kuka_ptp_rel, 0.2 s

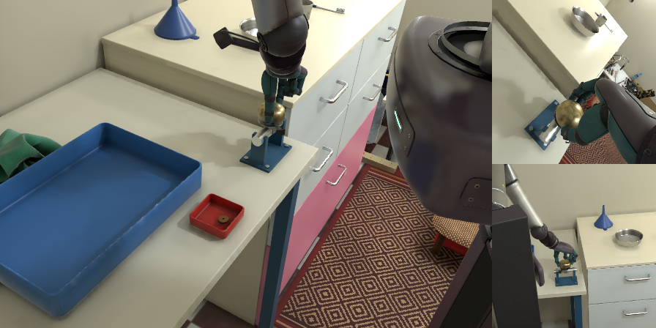R joints 17 70 -27 115 -152 20 -139, 304 -337 893, 0 0 -100, -4 -100 0, 49, tips 15 15 124, 24 78 125, 6 78 125, -10 43 56, -22 41 51. Torso joints 883. Camera 247 475 1373, 10 -79 -61, -98 -18 7

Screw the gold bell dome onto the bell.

PTP_REL {A1 0.03, A2 0.17, A3 0.05, A4 -0.11, A5 0.03, A6 0.05, A7 0.04}
GRIP(33.7)
